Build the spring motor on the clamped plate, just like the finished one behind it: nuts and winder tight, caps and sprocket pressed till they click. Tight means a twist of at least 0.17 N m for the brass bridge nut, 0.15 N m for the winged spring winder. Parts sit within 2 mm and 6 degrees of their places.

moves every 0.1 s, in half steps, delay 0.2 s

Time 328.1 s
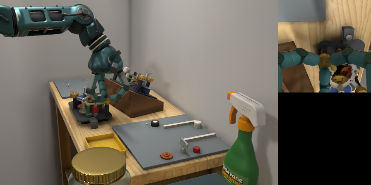C519 R482577463500600500402500520019t500482636i516509636m485509636e412510427

R501502498497560501500t500506497i491495495m508495495
R500504500498560499500i490494494m509495494
R500504500500562500500t500507496m510494493
R499504497500562500500i489493493m511494493
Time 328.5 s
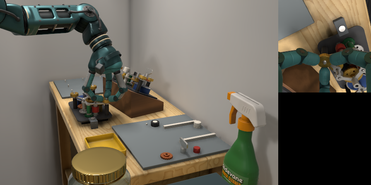C519 R482577463500600500419500558019t500482636i516509636m485509637e417509432

R499504497499548502500t500508495i488493492m511493492
hold
R500504500499508502500t500509495i488493492m513492491
Rt500510494i487492491m513492490
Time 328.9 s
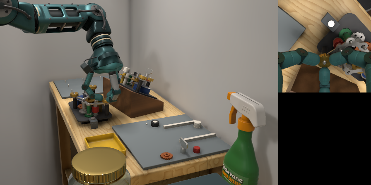C519 R482577463501600500446500584019t500482636i515509636m485509636e422508436

R500500500500500500500
Ri486492490m515491489
Rt500511493i485491489m515491488
hold
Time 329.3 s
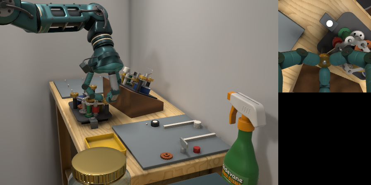C519 R482577463500600500448500585018t500482636i515509637m485509637e423508436

Rt500512492i484490488m516490487
Rt500507496i491494494m510494494
Rt500501500i499499500m501499500
Rt500499500i501500500m499500500
Rt500498500i502501500m498501500
Rt500497500i503501500m497501500
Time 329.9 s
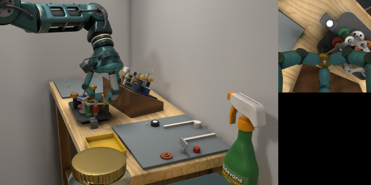C519 R482577463500600500448500585018t500482637i515509637m485509637e423508436

Rt500497500i503502500m497502500
hold
hold
hold
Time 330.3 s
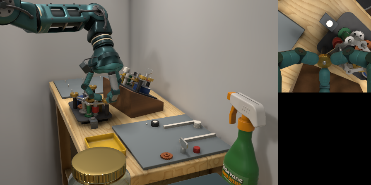C519 R482577463500600500448500586024t500480637i517510637m483510637e423508436

hold
R500500500500502500500
R500498500500496500500
R500498500500456500500
R498500499500412500500
R497500498500388500500
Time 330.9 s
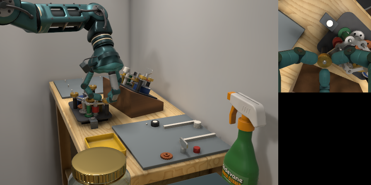C519 R482577464500600500446500584026t500479637i519511637m482511637e423508436

R499500497500384500500
R501500498501390498500
R501500498501398498500t500502500i499500500m501500500
R501500498501426498500t500506500i495497500m505497500
